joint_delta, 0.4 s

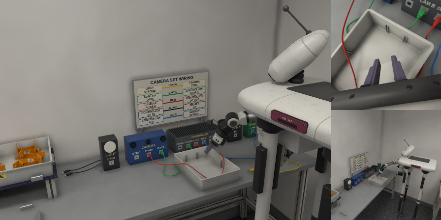R joints 74 103 -93 135 86 -46 19, 663 55 108, 39 41 -83, 73 -68 1, 26. Torso joints 598. Base. Camera -593 829 838, 87 -37 -32, -40 -92 -3

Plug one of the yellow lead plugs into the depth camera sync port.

R691433528507704424079500 B500500500
